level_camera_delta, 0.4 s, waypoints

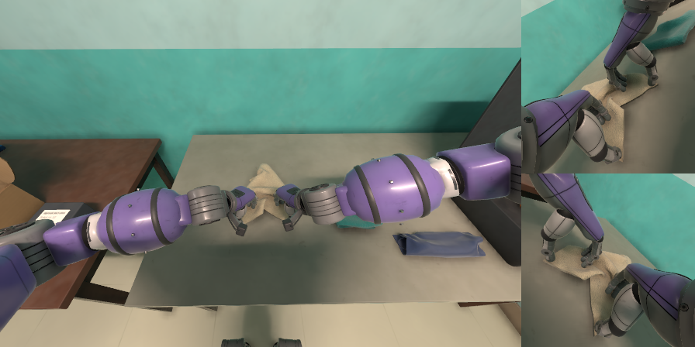R 75 504 281, 0 100 1, -41 -1 91, 52, tips 15 13 124, 21 80 125, 4 80 125, -13 81 122. L -45 504 272, 1 100 1, -48 1 -88, 52, tips 15 -13 124, 21 -80 126, 4 -80 125, -13 -81 122. Base. Head 0 49. Camera 520, 0 75 66, 100 0 0

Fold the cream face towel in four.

R500502500500500500489t500505500i500494500m500494500r500493500 L500502500500500500488t500494500i500507500m500508500r500507500 B500500500
